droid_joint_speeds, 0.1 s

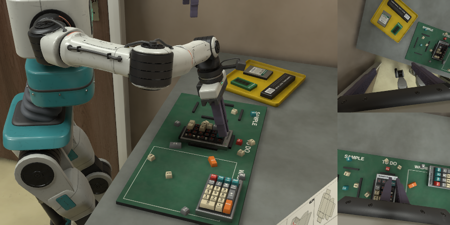R joints 98 48 -109 107 -104 75 89, 502 -251 872, 24 -12 -97, -45 -90 0, 14. L joints 115 35 -92 86 -70 104 -127, 480 180 1100, 0 0 -100, 0 -100 0, 128. Torso joints 343. Base. Camera 182 -1251 1580, 13 84 -53, 99 -15 1

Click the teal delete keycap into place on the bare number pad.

[-0.08, -0.02, -0.03, -0.02, -0.08, -0.07, 0.03, 0.94, 0.00, 0.00, 0.00, 0.00, 0.00, 0.00, 0.00, 0.00, 0.000, 0.000, 0.000, 0.00]
